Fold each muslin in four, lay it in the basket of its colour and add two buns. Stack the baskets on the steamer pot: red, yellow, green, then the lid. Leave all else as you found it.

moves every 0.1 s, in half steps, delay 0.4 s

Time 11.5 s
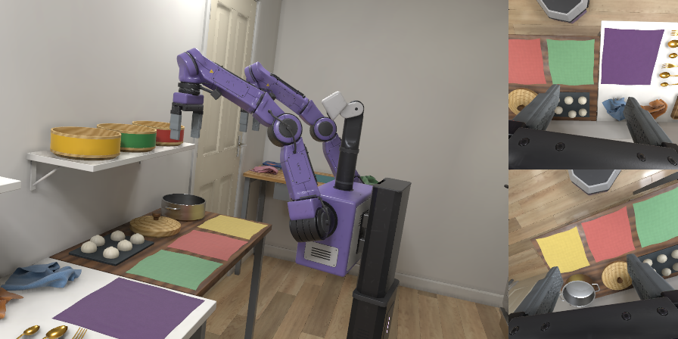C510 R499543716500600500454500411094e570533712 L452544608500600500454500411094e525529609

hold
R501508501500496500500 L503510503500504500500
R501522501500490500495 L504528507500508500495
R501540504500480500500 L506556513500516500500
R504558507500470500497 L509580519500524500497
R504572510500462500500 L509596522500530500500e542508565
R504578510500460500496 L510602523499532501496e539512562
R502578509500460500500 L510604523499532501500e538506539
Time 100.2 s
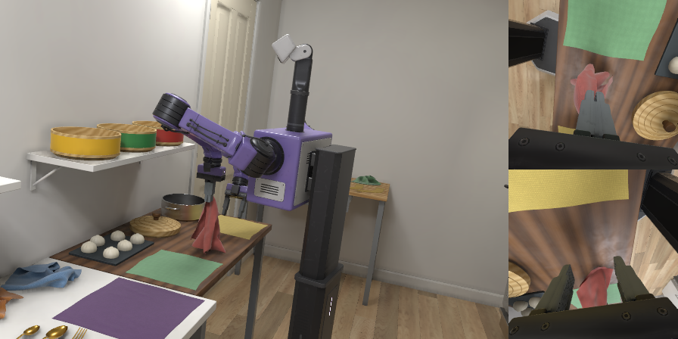C510 R490635731486588455595500470059e554544798 L469606680500600500405500530002e441524606

R475476509467498511500 L493408531e522462513
R473476508467500511500 L494406532e523462514
R473476508467500511500 L494406532e523464517
R473476508470500511500 L493410531e523466520
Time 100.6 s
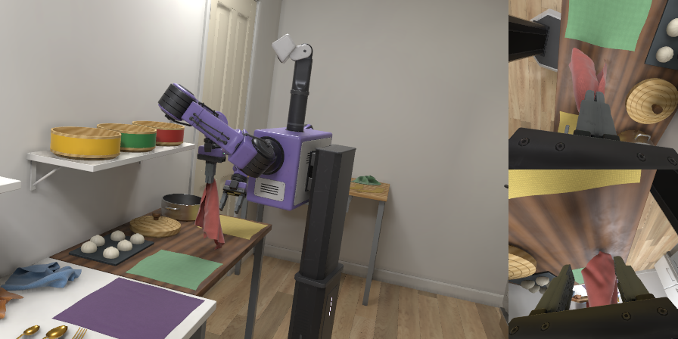C510 R486631734481576438595499470059e563550799 L467590686500600500405500530002e444517607

R477480507474500510500 L493422528e520472517
R483484505480500507500 L495440521
R491492502487500504500 L497466511
R496494501
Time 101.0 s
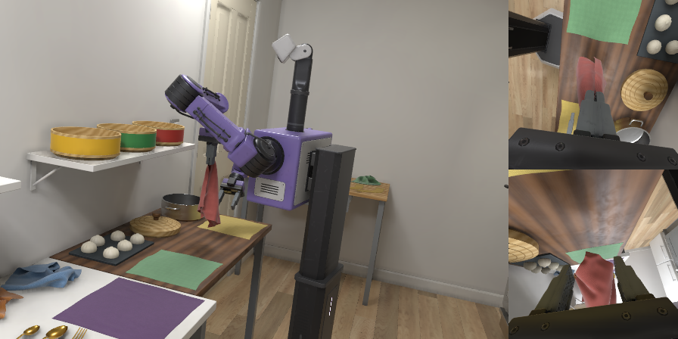C510 R481627735477561424595499470059e565554799 L466574691500600500405500530002e448510609

hold
hold
hold
hold
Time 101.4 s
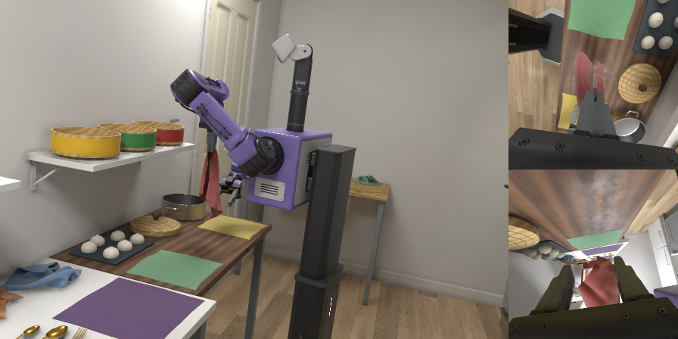C510 R478624736475551418596500470059e564556799 L465564695500600500405500530002e451506612

hold
hold
L500500500
hold
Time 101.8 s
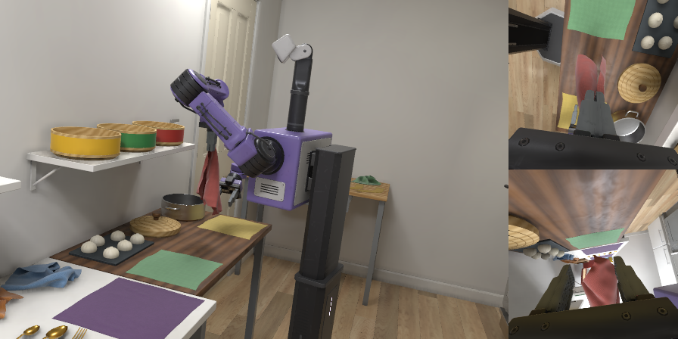C510 R478624736474550417596500470059e564556799 L465564695500600500405500530002e451506612

hold
hold
L500500500500514500500
L500500500500528500500
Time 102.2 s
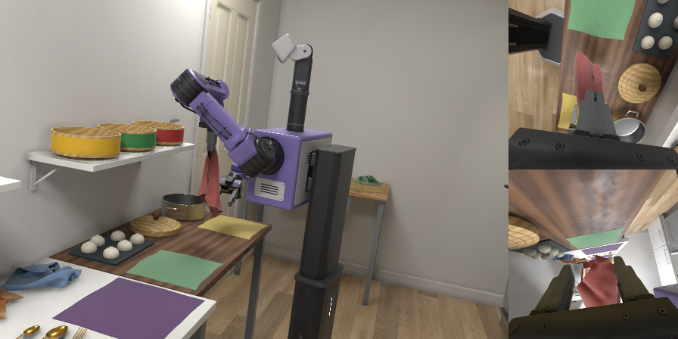C510 R478624736474550417596500470059e564556799 L465564695500600500405500530002e451506612

L500500500500550500500
L500500500500564500500e477528504
L500500500500576500500
L500500500500578500500
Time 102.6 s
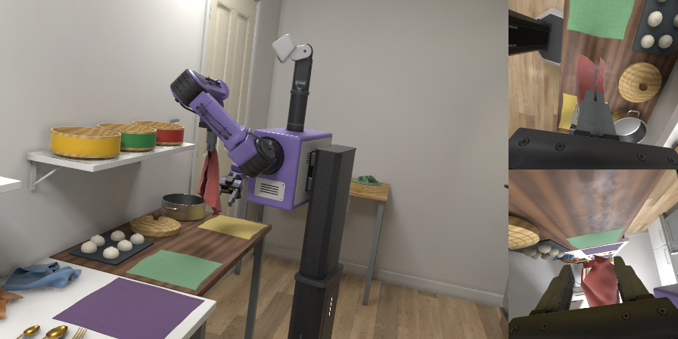C510 R478624736474550417596500470059e564556799 L465564695500600500406500534002e451506612

L500500500500578500500
L500500500500578500500e477536507
L501500499500578500500
L500500500500578500500
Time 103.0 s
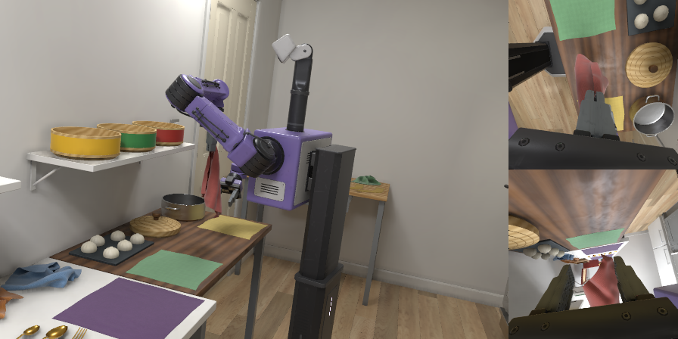C510 R478624736474550417595500470059e564556799 L465564695500600500426500567002e448510613

L500500500500578500500
L500500500500578500500e480536510
L501500499500580500500
L500500500500580500500
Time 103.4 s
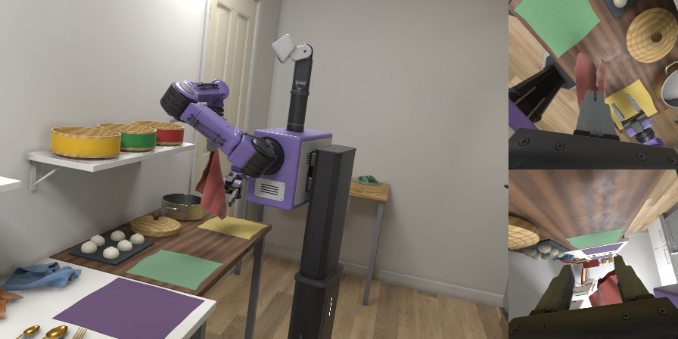C510 R478624736474550417595500470059e564557799 L465564695500600500465500594002e444516614

L500500500500578500500
L500500500500576500500e485536513
L500500500500564500500
L500500500500550500500
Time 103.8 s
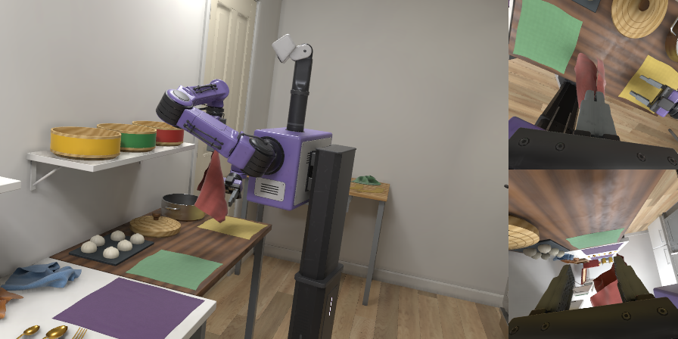C510 R478624736474550417596500470059e564556799 L465564695500600500512500599002e441522616

L500500500500530500500
hold
hold
hold
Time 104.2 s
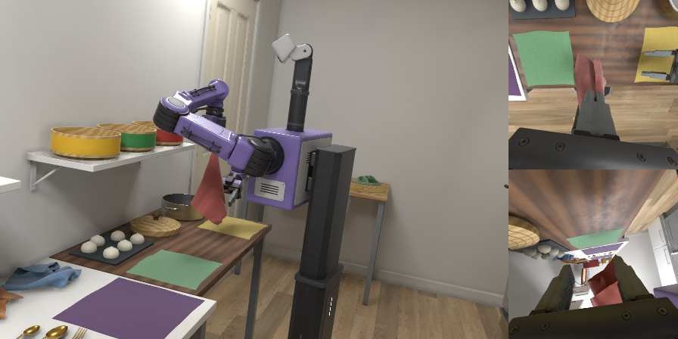C510 R478624736474550417596500470059e564556799 L465564695500600500553500585002e438528618

hold
hold
hold
hold
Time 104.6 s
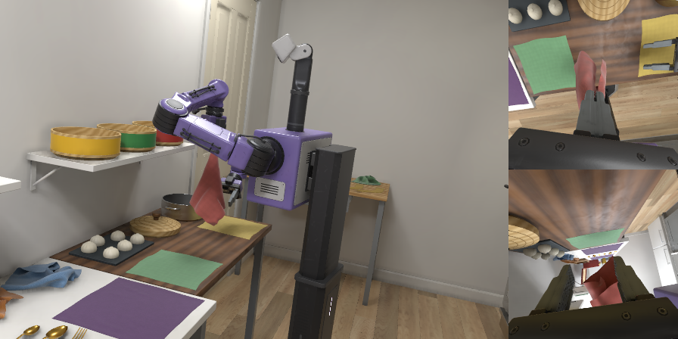C510 R478624736474550417596500470059e564556799 L465564695500600500561500579002e437529618

hold
hold
hold
hold
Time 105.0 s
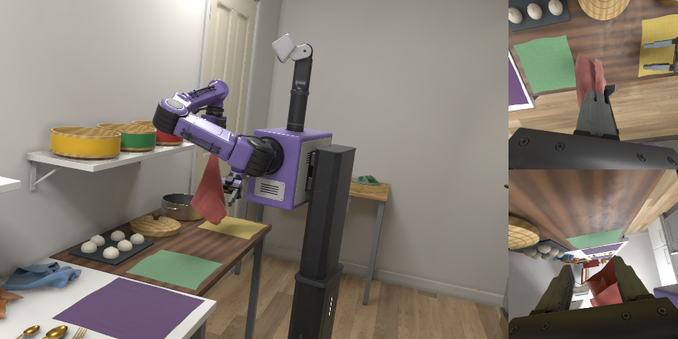C510 R478624736474550417596500470059e564556799 L465564695500600500561500579002e437529618

hold
hold
hold
hold
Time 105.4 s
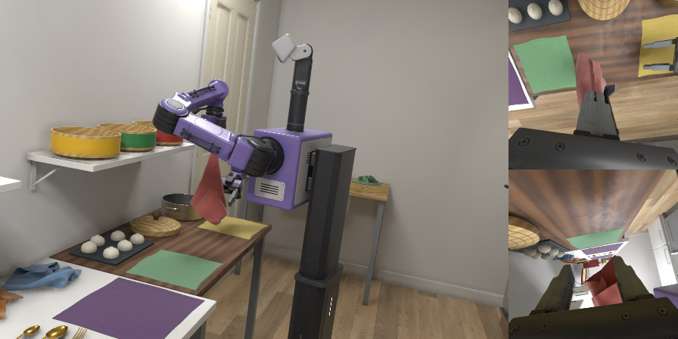C510 R478624736474550417596500470059e564556799 L465564695500600500561500579002e437529618

hold
hold
hold
hold
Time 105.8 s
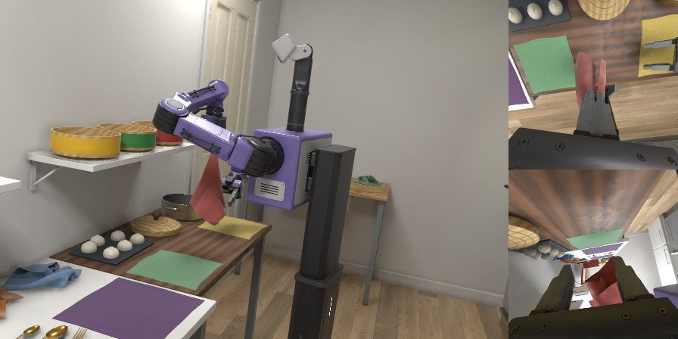C510 R478624736474550417596500470059e564556799 L465564695500600500561500579002e437529618

hold
hold
hold
hold
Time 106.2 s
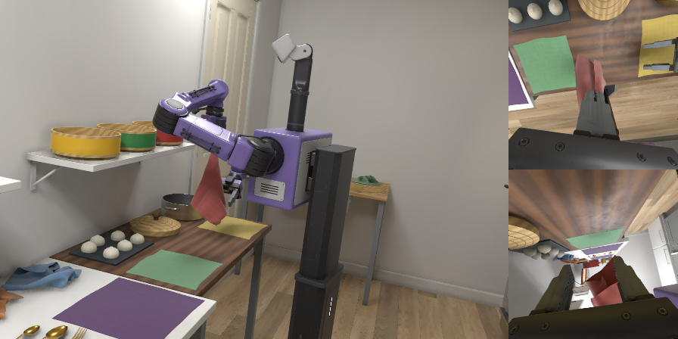C510 R478624736474550417596500470059e564556799 L465564695500600500561500579002e437529618

hold
hold
hold
hold
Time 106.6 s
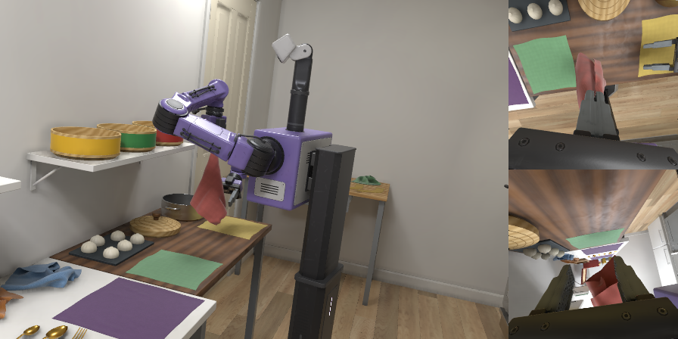C510 R478624736474550417596500470059e564556799 L465564695500600500561500579002e437529618

hold
hold
hold
hold
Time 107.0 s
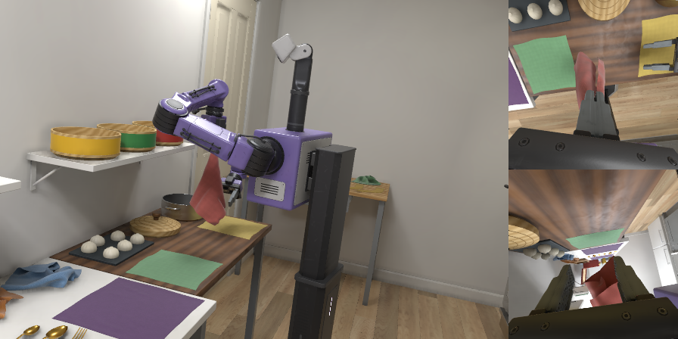C510 R478624736474550417596500470059e564556799 L465564695500600500561500579002e437529618

hold
hold
hold
hold
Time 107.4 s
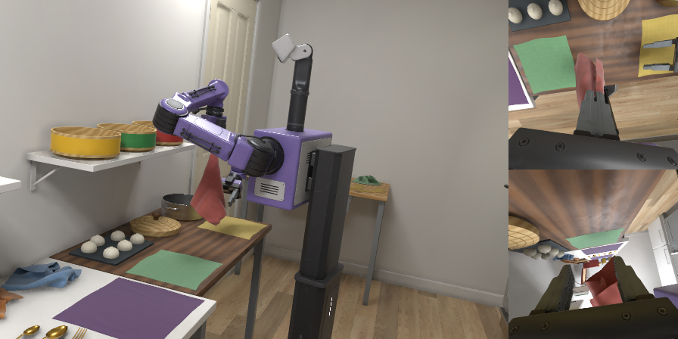C510 R478624736474550417596500470059e564556799 L465564695500600500561500579002e437529618

hold
hold
hold
hold
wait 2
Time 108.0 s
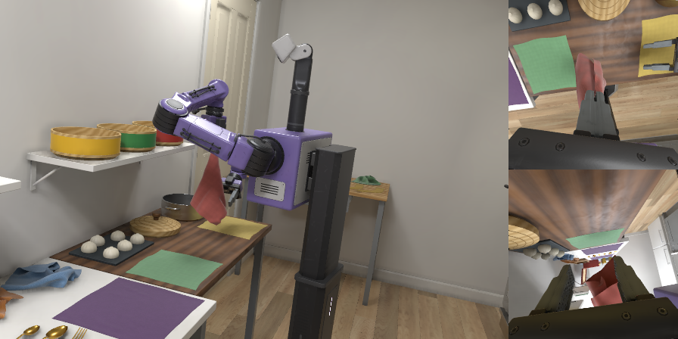C510 R478624736474550417596500470059e564556799 L465564695500600500561500579002e437529618

hold
hold
hold
R499496496499500501500 L500500500500508500500
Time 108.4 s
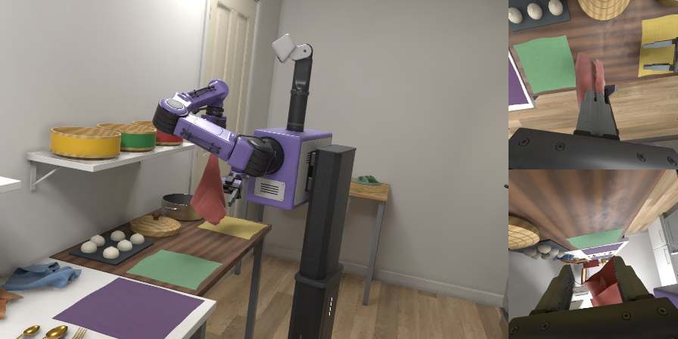C510 R478624736474550417596500470059e564556799 L465564695500600500561500579002e437529618

R498490491496500501497 L500500500500516500500
R498482486494500503500 L501500499500528500500
R497478481491500502500 L501500499500536500500
R497474479491500502500 L501500499500542500500
R496474477490500504497 L500500500500544500500e492526510
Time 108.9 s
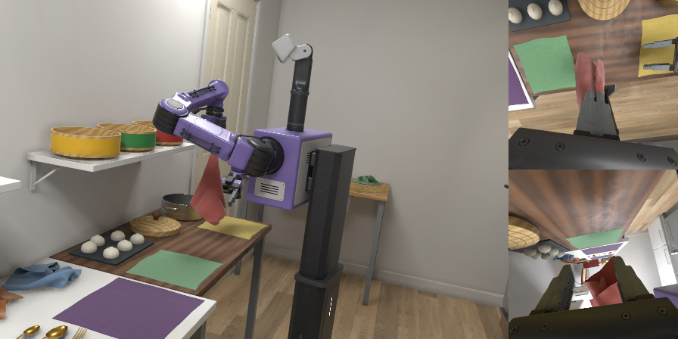C510 R478624736474550417596500470059e564556799 L465564695500600500561500579002e437529618

R496474477490500504500 L500500500500544500500
R495474480490500504497 L499500499500542500500
R497474479491500502500 L500500500500542500500
R497474479491500502500 L500500500500542500500
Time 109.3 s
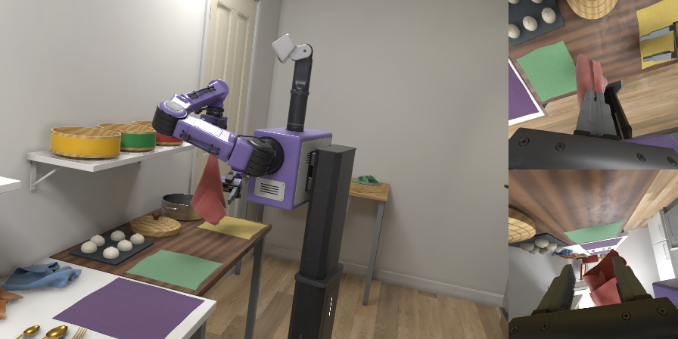C510 R478621733474546415596500470056e564556799 L465564695500600500576500566002e437531619

R497474479491500502500 L500500500500544500500
R497474479490500504496 L500500500500544500500
R497474479490500504500 L500500500500544500500
R496474477491500502500 L500500500500542500500
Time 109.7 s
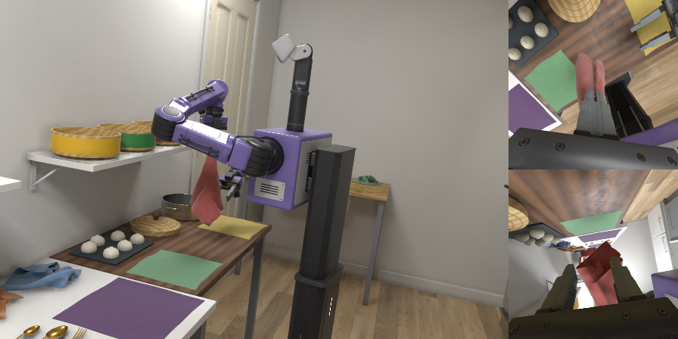C510 R477616730473541413595500470050e564557799 L465564695500600500590500544002e436535620

R494474478491500502500 L500500500500542500500
R494474478491500502495 L500500500500542500500e499506501
R497474479490500504500 L500500500500544500500
R497474479490500504500 L500500500500542500500e500496497
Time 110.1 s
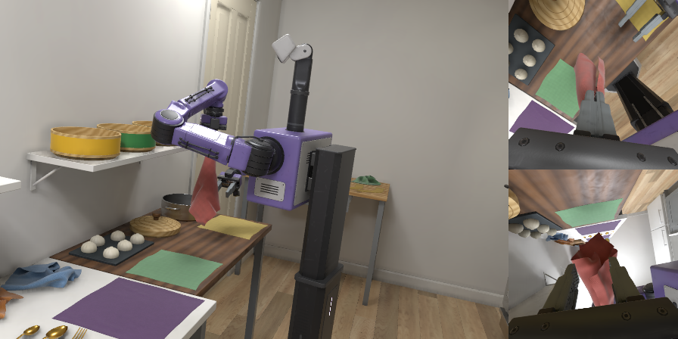C510 R476611726472535411595500470046e564557799 L465564695500600500598500518002e435538622

R498478483491500502500 L501500499500536500500
R496482487 L501500499500528500500
R499490493
R499496496499500501500
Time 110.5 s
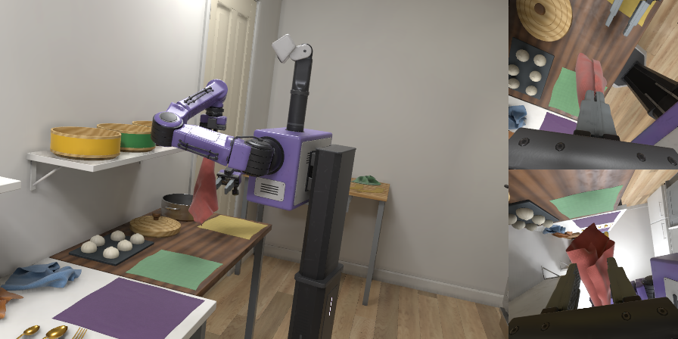C510 R475607722472530409595500470041e563557799 L465564695500600500600500492002e435540623

hold
L500498500
hold
hold
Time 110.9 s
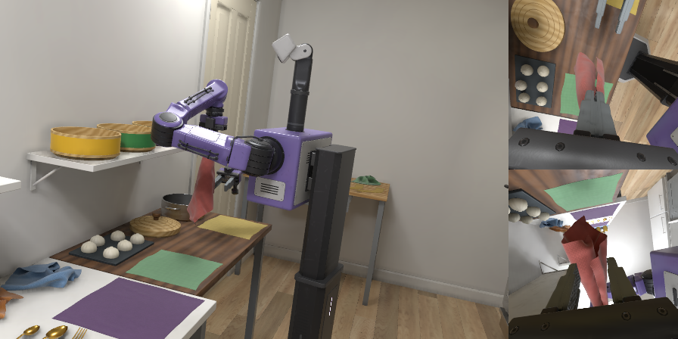C510 R475604720471527408595500470041e563557799 L465564695500600500597500474002e435540623

hold
hold
hold
hold
